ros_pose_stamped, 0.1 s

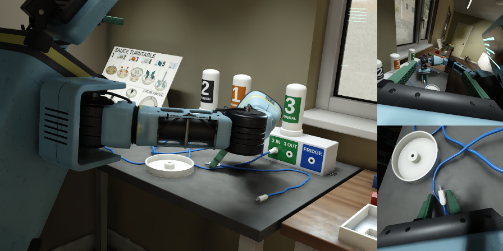R 520 -310 19, -32 44 -84, 91 38 -14, 33. L 431 50 414, 8 -99 -7, -100 -8 3, 110. Camera -562 -910 467, 81 52 -26, 56 -83 6
right_pose: {position: {x: 0.5201, y: -0.3103, z: 0.0186}, orientation: {x: -0.546, y: -0.788, z: -0.096, w: 0.268}}
right_gripper: {position: 0.0326}
left_pose: {position: {x: 0.4306, y: 0.0502, z: 0.4135}, orientation: {x: 0.544, y: -0.489, z: 0.493, w: 0.471}}
left_gripper: {position: 0.1100}

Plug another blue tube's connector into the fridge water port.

right_pose: {position: {x: 0.5202, y: -0.3101, z: 0.0156}, orientation: {x: -0.546, y: -0.788, z: -0.096, w: 0.268}}
right_gripper: {position: 0.0000}
left_pose: {position: {x: 0.4311, y: 0.0502, z: 0.4134}, orientation: {x: 0.544, y: -0.489, z: 0.493, w: 0.471}}
